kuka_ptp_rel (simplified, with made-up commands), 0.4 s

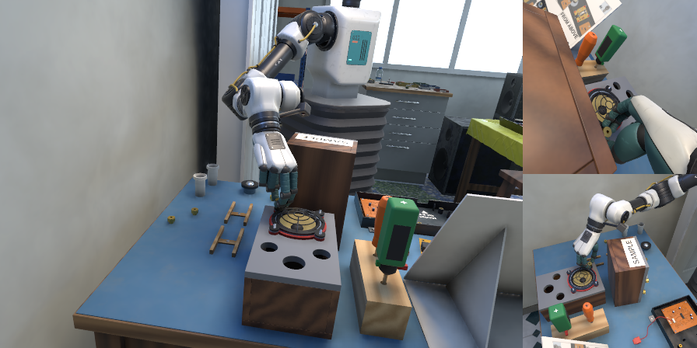R joints 16 48 91 46 -69 3, 503 -501 141, -1 0 -100, 100 -4 -1, 14, tips 15 33 123, 24 63 125, 6 62 124, -10 40 58, -22 41 52. Torso joints 391. Base. Camera 1092 -833 456, -84 41 -36, 41 91 7

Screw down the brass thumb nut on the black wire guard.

PTP_REL {A1 14.48, A2 -1.58, A3 -18.36, A4 18.20, A5 -14.56, A6 -45.60}
GRIP(14.1)
